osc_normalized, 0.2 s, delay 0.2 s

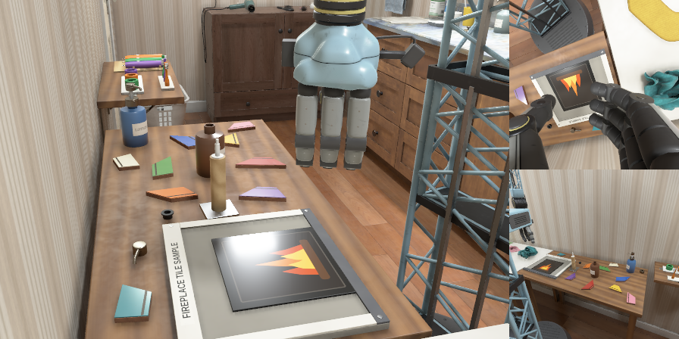R 453 143 263, -4 -5 -100, 59 81 -6, 58, tips 0 -79 176, 30 2 173, 0 2 173, -30 2 173. Camera 825 638 514, -43 -81 -41, -89 46 1

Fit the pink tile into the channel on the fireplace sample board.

[-0.079, -0.364, -0.041, -0.002, 0.005, -0.269, 0.24, 0.000, 0.000, 0.000, 0.000, 0.000, 0.000, 0.000, 0.000, 0.000, 0.000, 0.000, 0.000]
